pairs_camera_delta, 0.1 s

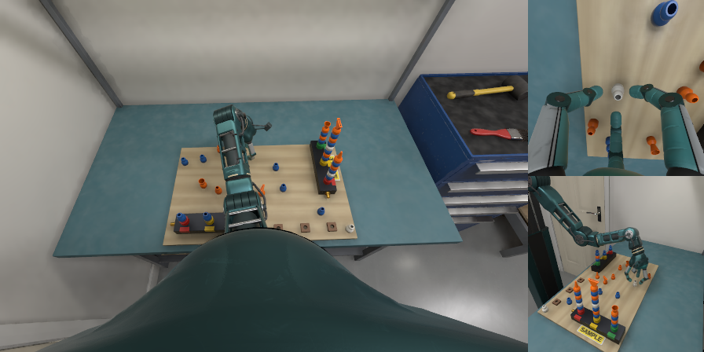R -76 -95 854, 0 52 85, -37 79 -48, 46, tips 0 -31 152, 28 16 153, -27 15 152. Base. Camera 749, 0 -51 -86

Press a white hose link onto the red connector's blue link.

position x=-1 y=+0 z=+1 rotation rx=+0.2 ry=+0.0 rz=-0.1 grip=+1 thumb thumb_x=+0 thumb_y=+0 thumb_z=+0 index index_x=+0 index_y=+0 index_z=+0 middle middle_x=+0 middle_y=+0 middle_z=+0 | base forward=+0 left=+0 turn_left=+0.0
